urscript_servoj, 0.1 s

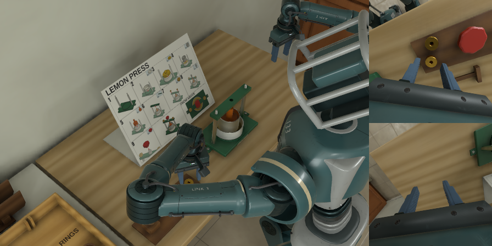R joints 118 76 -108 106 -81 98 -140, 403 -395 1044, 0 0 -100, 17 98 0, 55. L joints 101 53 -112 128 -93 74 41, 347 188 914, -1 -1 -100, 55 84 -1, 47. Torso joints 394. Base. Camera -165 811 2033, 45 -52 -73, -75 -66 1
servoj([2.0677, 1.3236, -1.8797, 1.8504, -1.4107, 1.7078, -2.4481]) # right
rq_move(127) # right
servoj([1.7618, 0.9173, -1.9633, 2.2296, -1.6176, 1.2999, 0.7171]) # left
rq_move(145) # left
set_torso([0.394])
set_base([0.000, 0.000, 0.0000])

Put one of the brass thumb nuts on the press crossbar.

servoj([1.7234, 0.9064, -1.9787, 2.2053, -1.6582, 1.2736, 0.7312]) # left
set_base([0.000, 0.000, -0.0001])
